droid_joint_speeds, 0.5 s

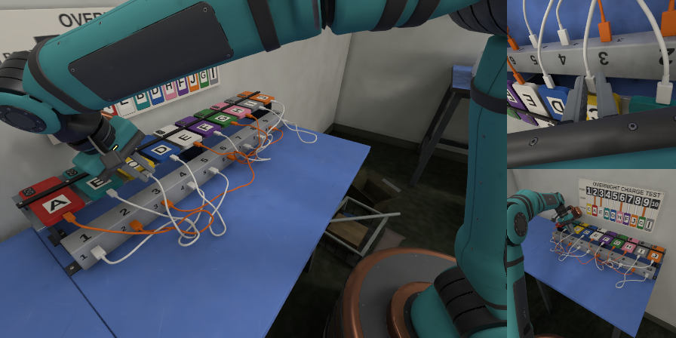R joints 5 19 89 -25 84 32, 784 -154 109, -21 -40 -89, 48 75 -45, 12. Camera 526 227 403, 4 -80 -59, -100 -4 -2

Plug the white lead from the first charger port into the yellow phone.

[0.00, 0.00, 0.00, 0.00, 0.00, -0.02, 0.75]
